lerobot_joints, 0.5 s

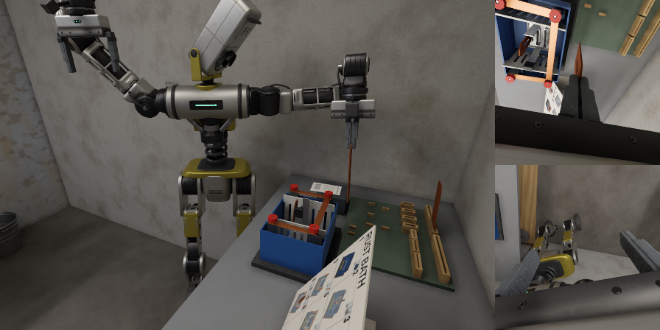R joints -9 138 49 91 -37 112 -141, 313 -255 564, 0 0 -100, 0 -100 0, 110. L joints 79 95 -53 114 -83 103 -3, 333 442 350, 19 1 -98, 40 91 9, 2. Torso joints 471. Base. Camera 1059 177 601, -92 -4 -39, -3 100 -2
{"right_j1.pos": -9.5, "right_j2.pos": 138.5, "right_j3.pos": 48.9, "right_j4.pos": 91.3, "right_j5.pos": -36.6, "right_j6.pos": 111.6, "right_j7.pos": -141.4, "right_grip.pos": 100, "left_j1.pos": 79.4, "left_j2.pos": 95.0, "left_j3.pos": -53.4, "left_j4.pos": 114.2, "left_j5.pos": -82.7, "left_j6.pos": 103.4, "left_j7.pos": -3.3, "left_grip.pos": 1, "t1.pos": 470.7, "forward.pos": 0.0, "left.pos": 0.0, "turn_left.pos": 0.0}

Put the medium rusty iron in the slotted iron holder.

{"right_j1.pos": -9.4, "right_j2.pos": 138.2, "right_j3.pos": 48.8, "right_j4.pos": 91.9, "right_j5.pos": -36.7, "right_j6.pos": 111.3, "right_j7.pos": -141.2, "right_grip.pos": 100, "left_j1.pos": 78.8, "left_j2.pos": 79.2, "left_j3.pos": -54.5, "left_j4.pos": 122.6, "left_j5.pos": -80.1, "left_j6.pos": 107.1, "left_j7.pos": 20.9, "left_grip.pos": 0, "t1.pos": 473.2, "forward.pos": 0.0, "left.pos": 0.0, "turn_left.pos": 0.0}
